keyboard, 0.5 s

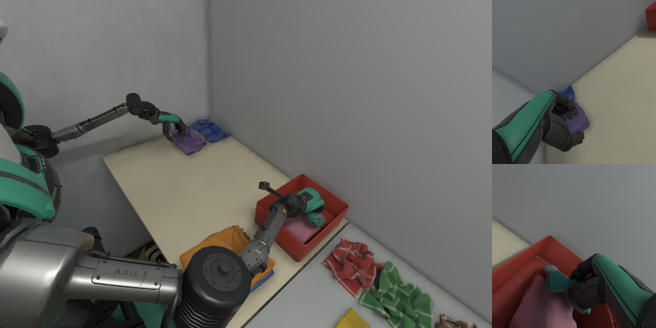R 256 617 534, 29 93 24, 69 -37 62, 8, tips 12 38 123, 21 60 125, 4 62 125, -13 57 122, -28 57 110. L -252 568 845, 11 99 9, -74 14 -65, 31, tips 15 -24 124, 21 -70 125, 4 -69 125, -12 -70 121, -27 -73 109. Base. Camera 707, 5 63 77, 100 -8 0

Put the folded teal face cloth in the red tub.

R> a1 f1 s1 x8 thumb 0 2 -1 little 0 -1 0 L> x1
